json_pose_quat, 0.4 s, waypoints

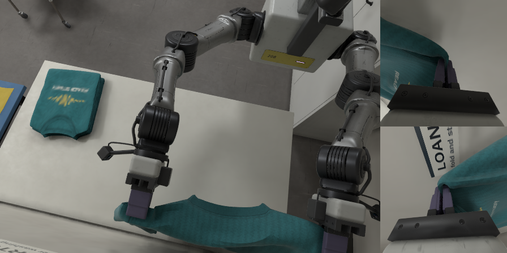R 800 -389 642, 98 0 -19, -19 0 -98, 3. L 798 -11 642, 98 0 -19, 19 0 98, 3. Base. Camera 783 -305 1138, -34 -4 -94, -21 98 3
{"right": {"position": [0.800, -0.389, 0.642], "rotation": [0.451, -0.545, 0.546, -0.449], "gripper": 0.003}, "left": {"position": [0.798, -0.011, 0.642], "rotation": [0.449, 0.545, 0.545, 0.453], "gripper": 0.003}, "base": [0.000, 0.000, 0.000]}

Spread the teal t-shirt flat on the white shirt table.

{"right": {"position": [0.800, -0.389, 0.602], "rotation": [0.453, -0.544, 0.544, -0.450], "gripper": 0.000}, "left": {"position": [0.798, -0.011, 0.602], "rotation": [0.452, 0.544, 0.542, 0.454], "gripper": 0.000}}
